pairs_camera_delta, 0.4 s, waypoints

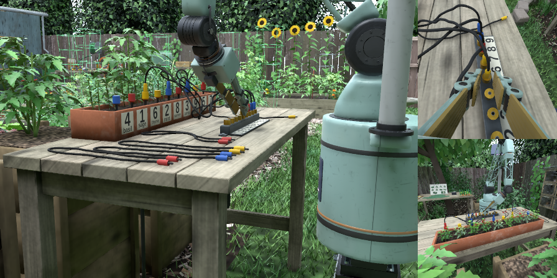R 102 -108 1467, 40 59 70, 82 11 -57, 27. Camera 228, 1 -98 -18

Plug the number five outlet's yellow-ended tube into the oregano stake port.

position x=-22 y=-47 z=-40 rotation rx=-2.0 ry=-2.8 rz=+0.6
